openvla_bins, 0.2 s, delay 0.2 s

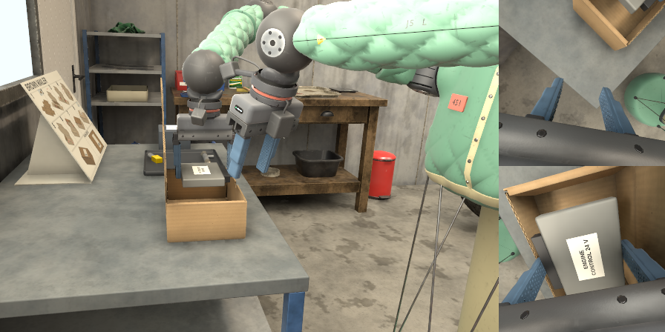R -96 12 925, -4 96 28, -98 2 -20, 98. L 1 1 704, -25 84 48, 75 -14 65, 50. Base. Camera 1248, 4 -96 -28

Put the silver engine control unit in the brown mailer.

127 141 132 128 128 128 204 128 128 128 128 128 128 117 128 128 128
